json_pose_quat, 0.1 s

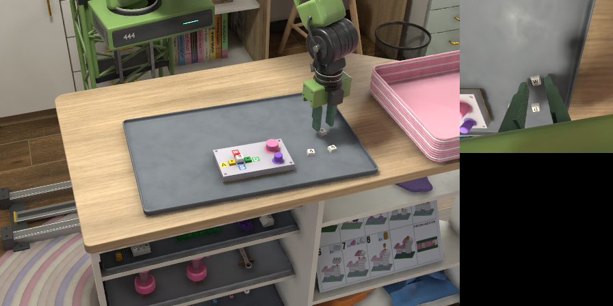R 841 208 26, -1 0 -100, -7 100 0, 30. Base. Camera 1921 -580 1004, -70 34 -63, 44 90 0
{"arm": {"position": [0.841, 0.208, 0.026], "rotation": [0.003, 0.034, -0.999, 0.000], "gripper": 0.030}, "base": [0.000, 0.000, 0.000]}

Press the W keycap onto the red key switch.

{"arm": {"position": [0.841, 0.207, 0.026], "rotation": [0.003, 0.033, -0.999, 0.000]}}
